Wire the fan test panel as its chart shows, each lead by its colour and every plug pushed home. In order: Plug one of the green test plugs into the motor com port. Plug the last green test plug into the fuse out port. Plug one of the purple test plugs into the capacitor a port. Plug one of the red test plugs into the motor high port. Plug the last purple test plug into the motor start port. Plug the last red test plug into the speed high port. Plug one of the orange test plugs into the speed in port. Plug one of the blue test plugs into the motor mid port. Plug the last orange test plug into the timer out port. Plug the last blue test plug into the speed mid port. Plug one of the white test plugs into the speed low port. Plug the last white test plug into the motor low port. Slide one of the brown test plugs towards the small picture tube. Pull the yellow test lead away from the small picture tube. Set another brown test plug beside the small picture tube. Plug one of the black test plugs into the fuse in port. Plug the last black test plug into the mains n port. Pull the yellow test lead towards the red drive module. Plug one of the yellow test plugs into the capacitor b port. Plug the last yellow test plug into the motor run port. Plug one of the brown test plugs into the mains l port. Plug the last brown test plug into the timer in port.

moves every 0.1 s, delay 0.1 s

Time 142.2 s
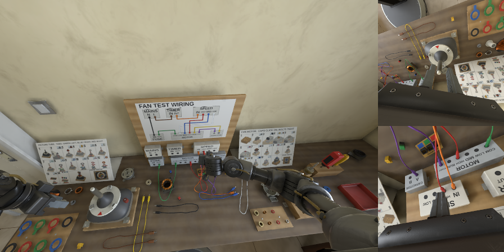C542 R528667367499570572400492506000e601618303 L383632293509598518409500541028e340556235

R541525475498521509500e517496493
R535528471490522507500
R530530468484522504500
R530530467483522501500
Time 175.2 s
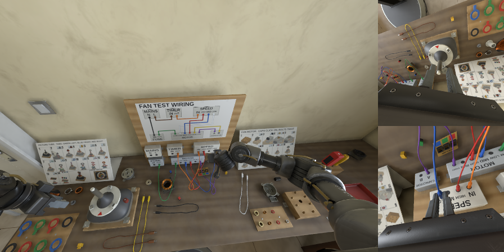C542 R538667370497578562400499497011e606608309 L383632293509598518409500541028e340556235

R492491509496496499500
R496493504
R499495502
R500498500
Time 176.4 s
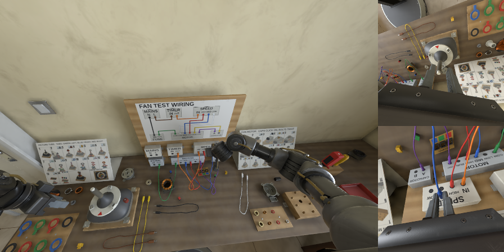C542 R535664373495581558400500492011e600606314 L383632294509598518409501541028e340556235

hold
R500504501
R501508501500500499500
R501515501
R500519502
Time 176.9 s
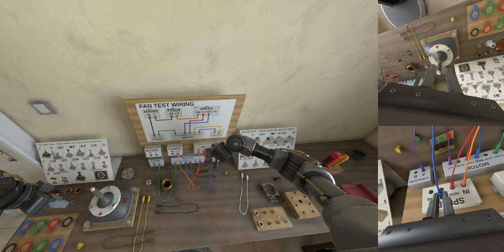C542 R535665374495581558400500492011e600607313 L383632294509598518409501541028e340556235

R500521503
R500518503
R500512504
R500506505
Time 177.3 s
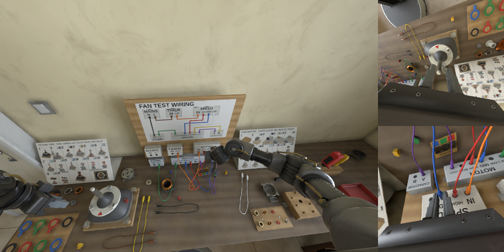C542 R535673375496582558400501492011e600609312 L383632294509598518409501541028e340556235

R499502507
R499500508
R499499510
R499499512e494494507
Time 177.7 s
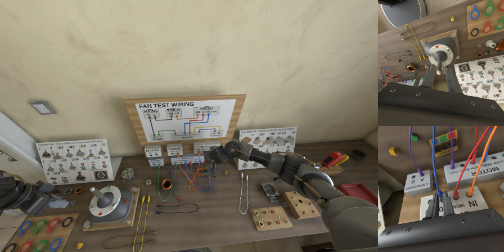C542 R535675377496581558400501492011e599609312 L383632294509598518409501541028e340556235

R499500515
R499500517
R499500515
hold
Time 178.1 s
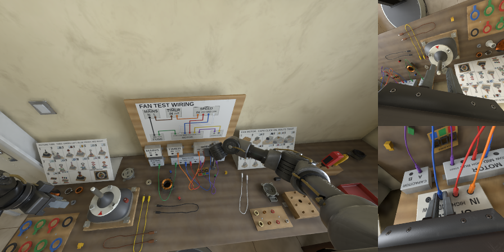C542 R535675382496582557400501491011e597607316 L383632294509598518409500541028e340556236

hold
hold
R500500507
R501500502
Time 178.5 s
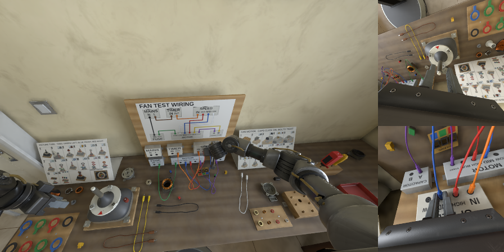C542 R534675382496583556400501491011e596607316 L383632294509598518409500541028e340556236

R501500500
R500500498501501500517
hold
hold
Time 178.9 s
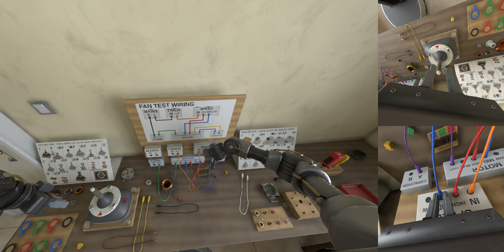C542 R535675380496582557400501492013e598608314 L383632293509598518409501541028e340556235

hold
hold
hold
R501494494
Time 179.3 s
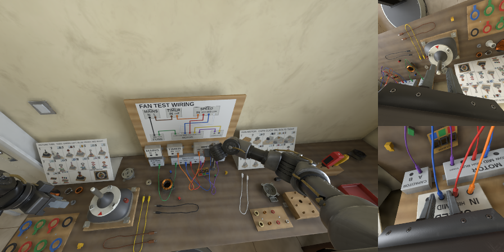C542 R535675381496582558400501492028e598608314 L383632294509598518409501541028e340556235

R503489487
R509484477500501500500
R516486471500503500500e519501491
R531501476501506500500
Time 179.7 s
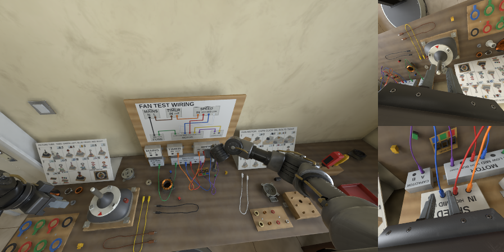C542 R536671376496582558400501493028e600608312 L383632293509598518409501541028e340556235

R542519486500508500500
R549530491500509501500
R549531493500510501500
R549531491500510500500e528497479
